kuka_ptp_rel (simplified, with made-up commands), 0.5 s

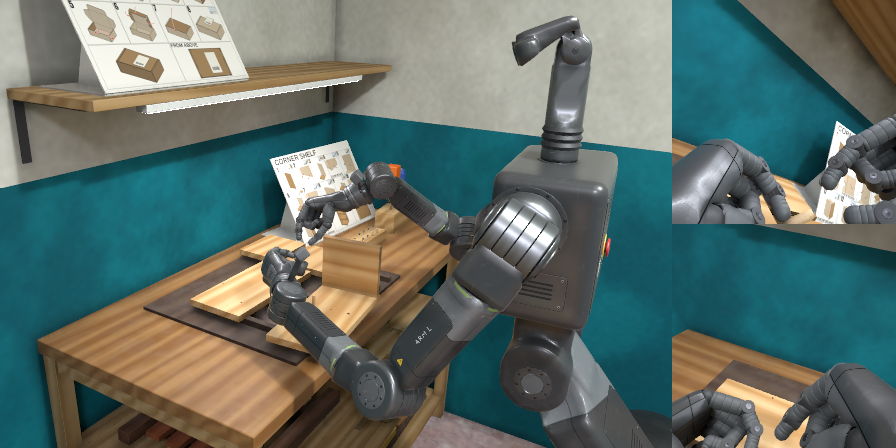R joints 40 25 -31 111 31 -73 51, 539 -71 194, 18 48 -86, 98 -1 21, 8, tips 15 30 124, 15 64 126, 6 44 75, -10 41 66, -21 39 60. L joints 28 9 -27 79 96 -30 -2, 554 -51 146, 1 -99 -17, -97 3 -26, 0, tips 18 -35 106, 20 -53 108, 6 -44 68, -10 -42 61, -21 -40 54. Torso joints 313. Base. Camera -106 1038 689, 43 -84 -34, -88 -47 3

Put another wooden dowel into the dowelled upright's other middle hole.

R: PTP_REL {A1 -0.15, A2 0.09, A3 0.16, A4 0.08, A5 0.13, A6 0.19, A7 0.00}
R: GRIP(8.4)
L: PTP_REL {A1 2.10, A2 3.76, A3 -5.86, A4 4.77, A5 -12.36, A6 4.64, A7 17.99}
L: GRIP(0.5)
